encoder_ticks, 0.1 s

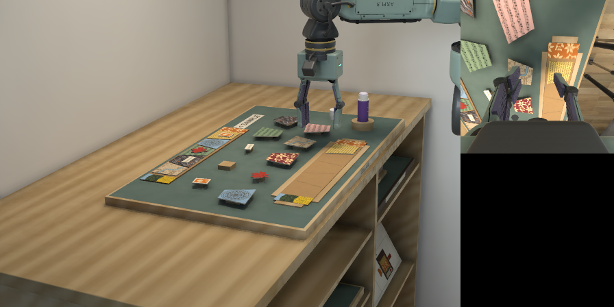R joints 94 108 -74 123 -66 93 -52, 556 -180 82, 0 1 -100, -99 12 1, 62. Torso joints 619. Camera 261 1292 527, 31 -89 -33, -95 -31 -4
3120,3271,1202,3446,1292,3107,1462,62,619

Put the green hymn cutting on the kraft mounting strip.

3048,3271,1165,3342,1263,3114,1413,71,619
